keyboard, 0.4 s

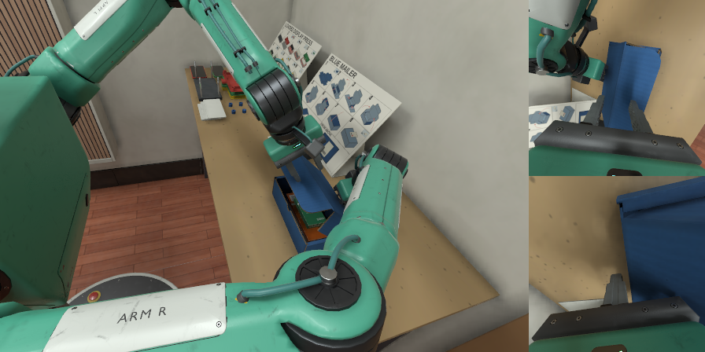R 271 519 474, -2 94 34, -96 8 -28, 0. L 130 375 434, 47 87 14, -83 49 -26, 46. Base. Camera 573, 6 68 73, 100 -8 0

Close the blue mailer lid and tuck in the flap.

R> a3 s1 L> d2 f41
